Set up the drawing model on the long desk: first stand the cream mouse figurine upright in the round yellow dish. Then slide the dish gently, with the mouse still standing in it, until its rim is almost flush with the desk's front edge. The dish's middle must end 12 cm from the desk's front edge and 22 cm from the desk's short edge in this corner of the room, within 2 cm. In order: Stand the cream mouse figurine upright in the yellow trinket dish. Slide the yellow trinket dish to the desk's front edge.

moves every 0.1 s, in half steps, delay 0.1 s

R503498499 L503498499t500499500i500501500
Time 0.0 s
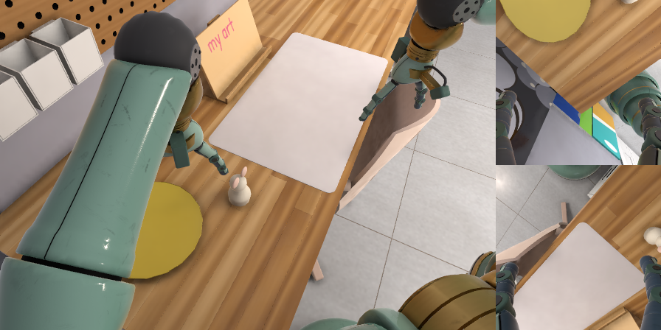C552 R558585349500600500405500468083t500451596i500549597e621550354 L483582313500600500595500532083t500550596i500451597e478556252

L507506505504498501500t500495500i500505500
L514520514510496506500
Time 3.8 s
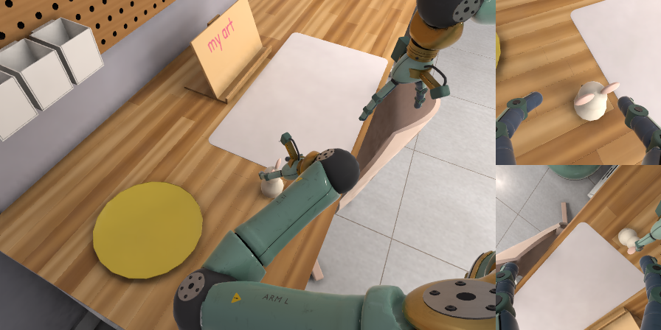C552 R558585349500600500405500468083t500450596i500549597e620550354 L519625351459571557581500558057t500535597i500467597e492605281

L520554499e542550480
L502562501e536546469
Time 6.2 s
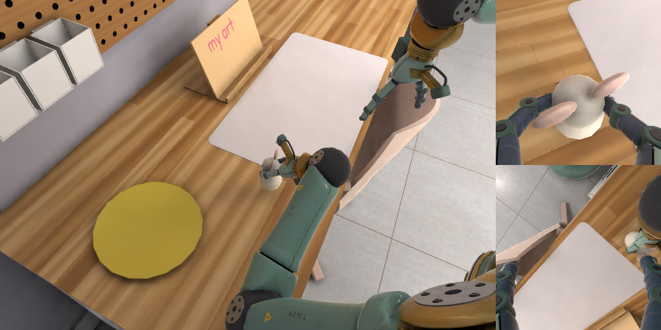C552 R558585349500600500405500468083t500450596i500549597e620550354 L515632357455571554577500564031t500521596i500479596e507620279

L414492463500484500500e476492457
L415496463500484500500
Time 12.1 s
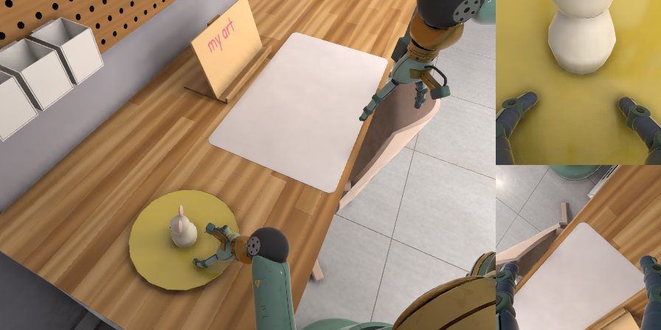C552 R558585349500600500405500468083t500450596i500549597e620550354 L486653321436570531544500590058t500534596i500466597e520628246

L560506484
L560506484
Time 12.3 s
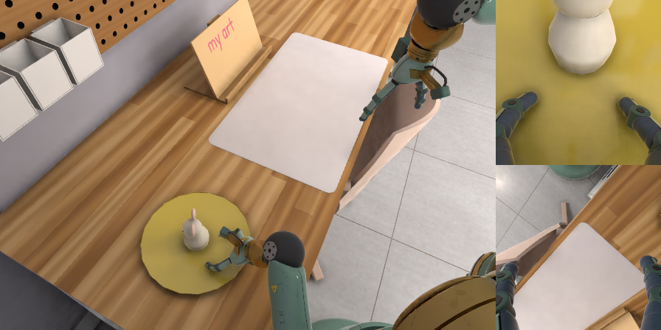C552 R558585349500600500405500468083t500450596i500549597e620550354 L492653320436570531544500590058t500535596i500466597e526629244

L560506484
L560506482
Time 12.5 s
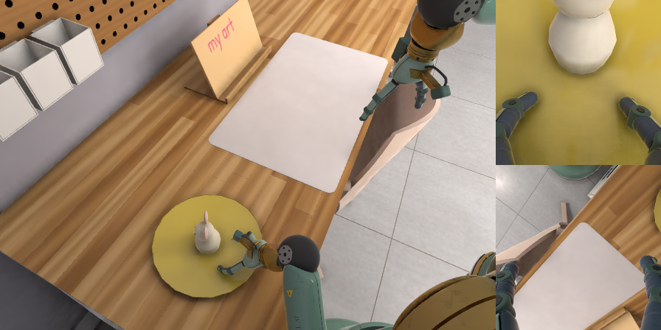C552 R558585349500600500405500468083t500450596i500549597e620550354 L498653318436570531544501590058t500535596i500466597e530630243

L560506482
L560506484e531498486
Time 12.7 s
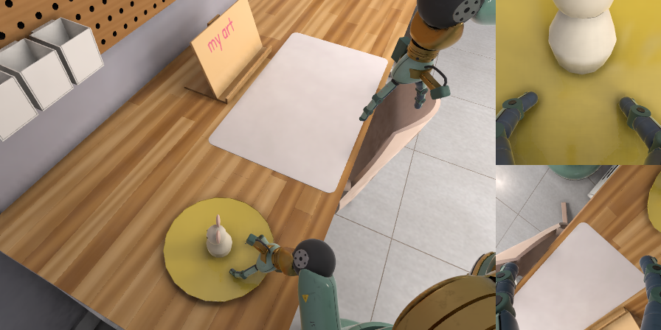C552 R558585349500600500405500468083t500450596i500549597e620550354 L504653317436570531544500590058t500535596i500466597e534630241

L555506485t500502501i500499500
L548506486
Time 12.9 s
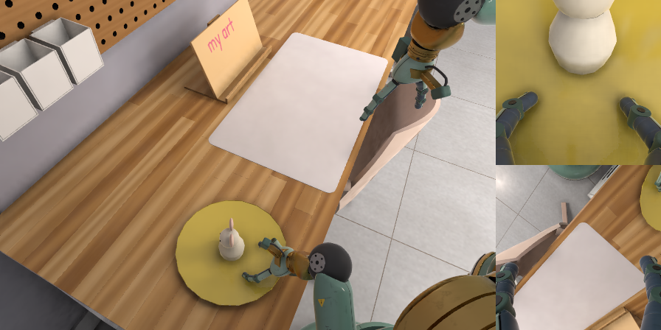C552 R558585349500600500405500468083t500450596i500549597e620550354 L509653315436570531544500590058t500535596i500466597e538630239

L538506489
L531506491
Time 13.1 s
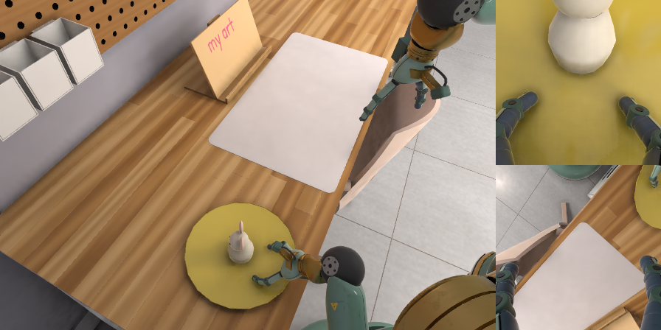C552 R558585349500600500405500468083t500450596i500549597e620550354 L514653314436570531544500590058t500535597i500466597e541630238

L524506492t500502499
L517506494i500500499
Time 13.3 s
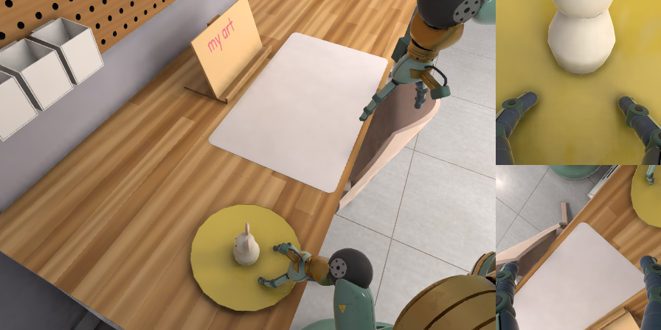C552 R558585349500600500405500468083t500450596i500549597e620550354 L516653313436570531544500590058t500535597i500466597e543630237

L510506495t500502499
hold
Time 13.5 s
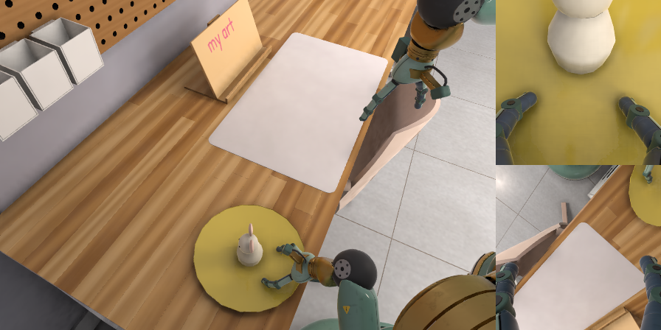C552 R558585349500600500405500468083t500450596i500549597e620550354 L517653313436570531544500590058t500535596i500465596e544629237

L505506498
Li500500501
L505504498t500507500i500494501
L505492498t500518499i500483500
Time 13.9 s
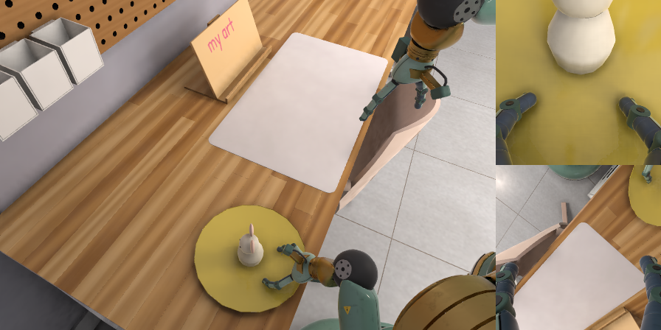C552 R558585349500600500405500468083t500450596i500549597e620550354 L517653313436570532544500590058t500535596i500465596e544629236

L507474498t500520498i500480498e497504507
L520446510t500516496i500482496e506510524
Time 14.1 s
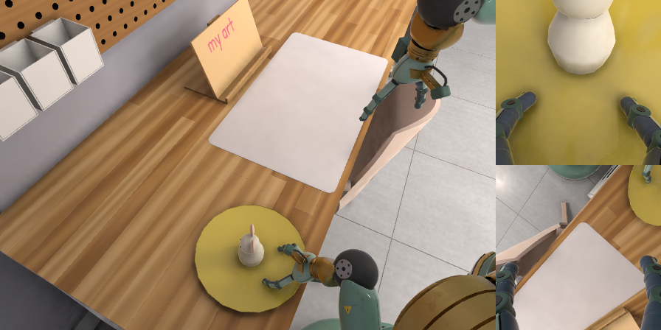C552 R558585349500600500405500468083t500450596i500549597e620550354 L518653313436570531544500590069t500540597i500461598e544629237

L537426521t500503499i500496499e521516546
L552426531t500497501i500503501e531518565
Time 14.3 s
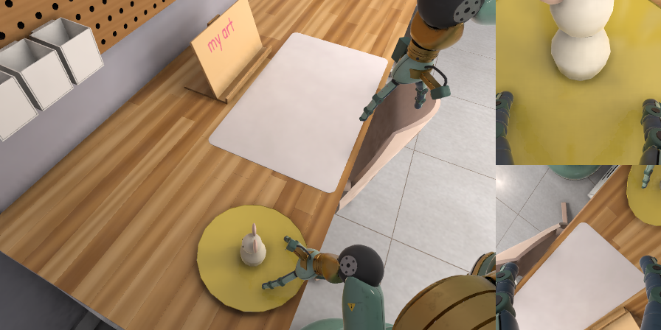C552 R558585349500600500405500468083t500450596i500549597e620550354 L520647314436571531544500590083t500554595i500447595e544630238

L560436534t500495502i500506502e514518576
L553450529e496514571
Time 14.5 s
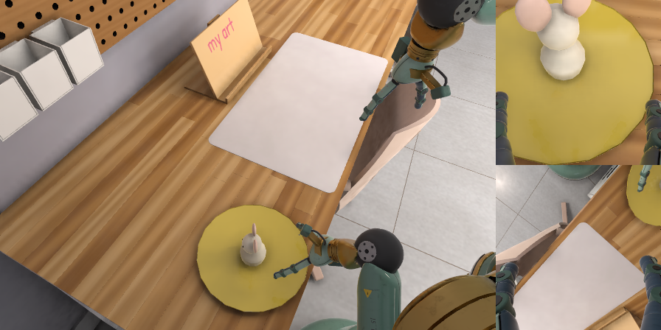C552 R558585349500600500405500468083t500450596i500549597e620550354 L525639317436571531544500590083t500553595i500447595e548632245

L537464521e491508558
L520480510e493504534
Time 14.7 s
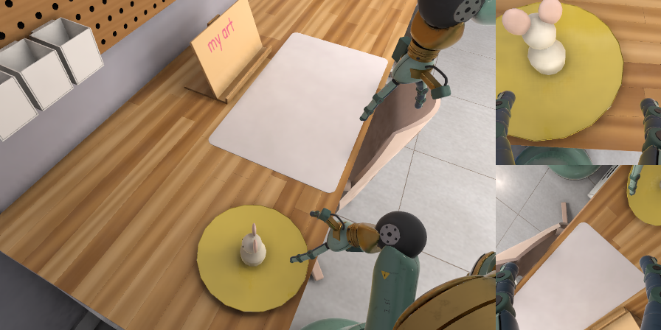C552 R558585349500600500405500468083t500450596i500549597e620550354 L531634320436571531544500590083t500550596i500451596e548634252

hold
hold
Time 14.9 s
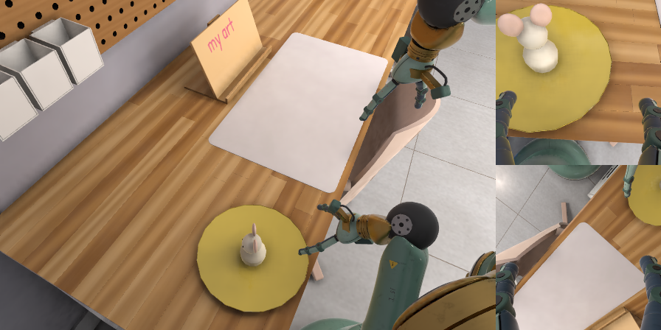C552 R558585349500600500405500468083t500450596i500549597e620550354 L533631322436571531544500590083t500550596i500451597e547634256

hold
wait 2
L498502499
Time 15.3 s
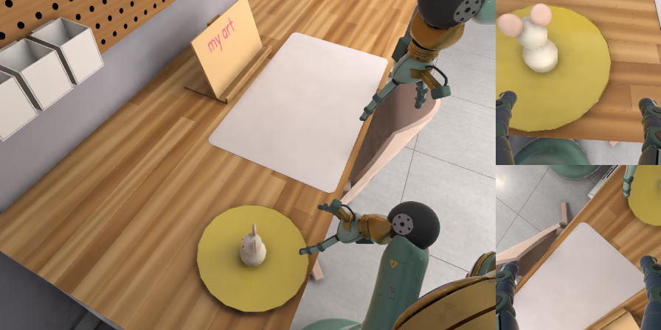C552 R558585349500600500405500468083t500450596i500549597e620550354 L533631322436571531544500590083t500550596i500451597e547634256

hold
hold
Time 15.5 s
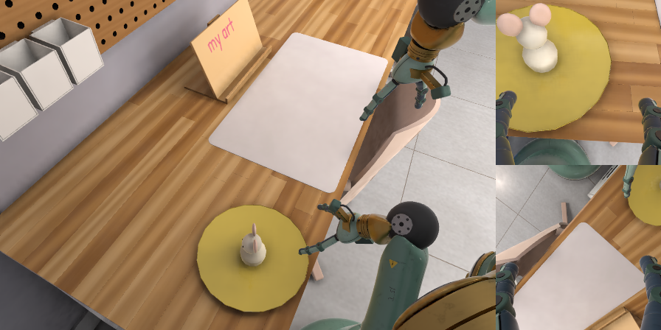C552 R558585349500600500405500468083t500450596i500549597e620550354 L533632322436571531544500590083t500550596i500451597e547634256

hold
hold
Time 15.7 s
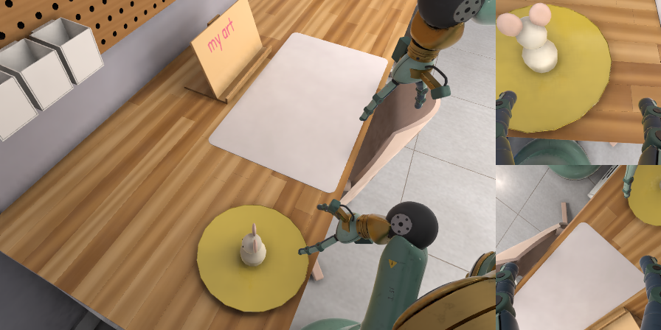C552 R558585349500600500405500468083t500450596i500549597e620550354 L533632322436571531544500590083t500550596i500451597e547634256

hold
hold
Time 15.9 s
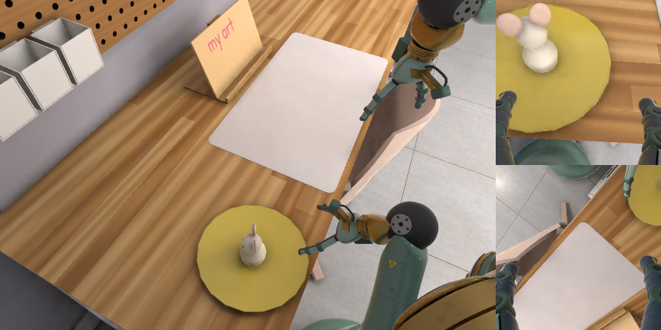C552 R558585349500600500405500468083t500450596i500549597e620550354 L533632322436571531544500590083t500550596i500451597e547634256

hold
hold
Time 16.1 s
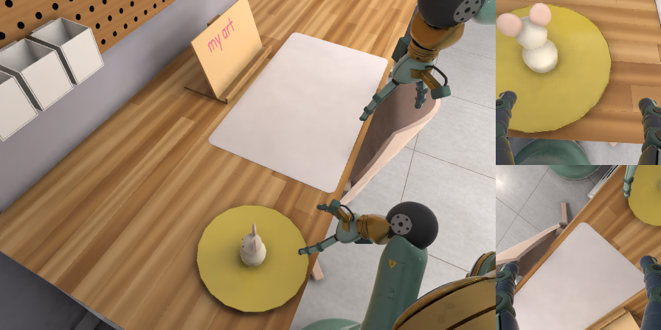C552 R558585349500600500405500468083t500450596i500549597e620550354 L533632322436571531544500590083t500550596i500451597e547634256

hold
hold
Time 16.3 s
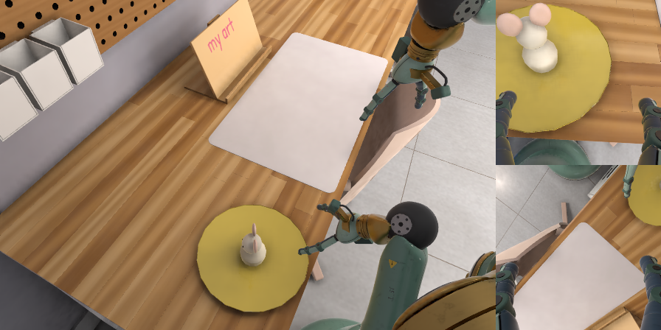C552 R558585349500600500405500468083t500450596i500549597e620550354 L533632322436571531544500590083t500550596i500451597e547634256

done
